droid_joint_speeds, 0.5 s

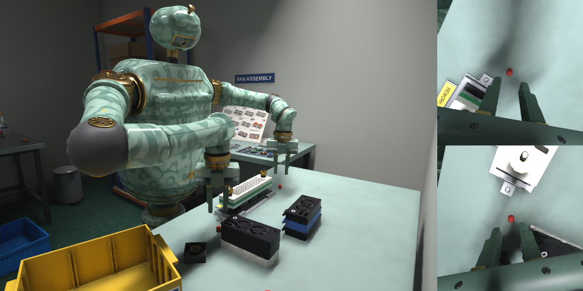R joints 81 46 -89 131 -142 108 111, 353 -158 869, -1 1 -100, 87 50 0, 28. L joints 83 53 -87 122 108 -103 -154, 411 215 872, 0 -1 -100, 97 26 0, 28. Torso joints 288. Base. Camera 671 -682 1179, -50 84 -22, 86 51 -1

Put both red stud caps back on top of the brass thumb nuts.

[-0.05, 0.00, -0.03, -0.03, -0.04, -0.04, 0.01, 0.75, -0.06, -0.01, 0.00, -0.02, -0.09, 0.05, -0.02, 0.74, 0.000, 0.000, 0.000, 0.000]
